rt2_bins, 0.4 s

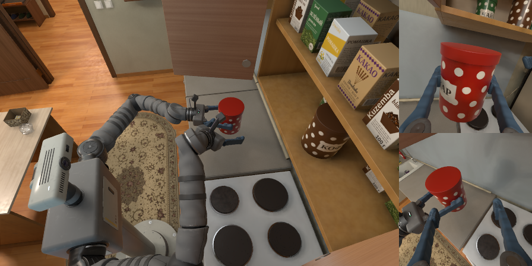R 618 92 1361, 65 49 -59, 58 -81 -4, 124. L 676 201 1307, 93 -36 0, -36 -93 0, 101. Camera 412 -389 2040, 12 59 -80, 97 -25 -4

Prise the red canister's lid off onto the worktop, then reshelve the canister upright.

0 129 155 136 105 152 136 0 118 111 96 128 127 121 67
